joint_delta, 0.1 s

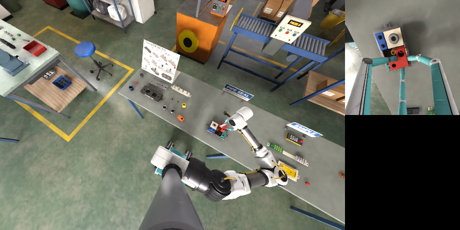R joints 56 58 -61 126 75 -99 109, 478 -253 99, 1 0 -100, 68 -74 0, 30, tips 0 -22 199, 19 11 199, -19 11 198. Torso joints 426. Base. Camera 32 16 1066, 32 17 -93, 46 -89 -1

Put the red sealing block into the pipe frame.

R501499501498504495511485t500514496i484488494m517489494 B500500500
